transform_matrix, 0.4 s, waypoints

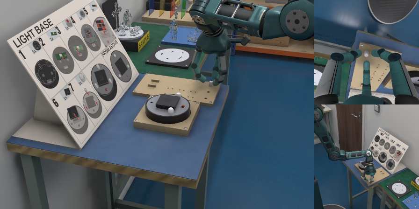R 311 -284 859, 0 0 -100, 54 84 0, 29, tips 0 -23 152, 20 11 152, -19 11 152. Base. Camera 485 824 1424, -1 -86 -51, -100 1 0
matrix: -0.840 0.542 -0.003 0.311 0.542 0.840 -0.001 -0.284 0.002 -0.002 -1.000 0.859; gripper: 0.029; thumb: 0.000 -0.023 0.152; index: 0.020 0.011 0.152; middle: -0.019 0.011 0.152
base: 0.000 0.000 0.000

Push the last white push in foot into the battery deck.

matrix: -0.840 0.543 -0.002 0.311 0.543 0.840 -0.001 -0.284 0.001 -0.002 -1.000 0.850; index: 0.020 0.012 0.153
